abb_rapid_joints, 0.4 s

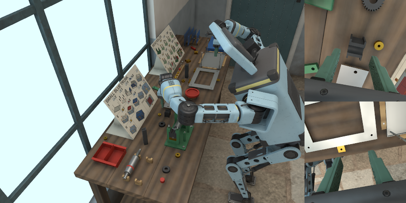R joints 146 80 -84 120 -71 112 42, 381 -400 204, 0 1 -100, 3 -100 0, 46. L joints 127 29 -90 85 93 -93 -30, 578 150 79, 0 1 -100, 100 7 0, 52. Torso joints 316. Base. Camera 153 1275 1083, 33 -71 -62, -93 -37 -7
T_ROB_R: MoveAbsJ [146.1,80.0,-83.9,119.8,-71.1,112.2,42.2], vmax, fine, tool0;
T_ROB_R: g_MoveTo 45.7;
T_ROB_L: MoveAbsJ [127.3,29.1,-89.8,85.4,93.4,-93.0,-29.8], vmax, fine, tool0;
T_ROB_L: g_MoveTo 51.9;
Set_torso [315.6];
Set_base [0.0,0.0,0.0];

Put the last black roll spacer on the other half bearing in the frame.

T_ROB_L: MoveAbsJ [126.8,29.1,-89.9,85.3,93.0,-92.6,-29.8], vmax, fine, tool0;
Set_base [0.1,0.1,0.0];
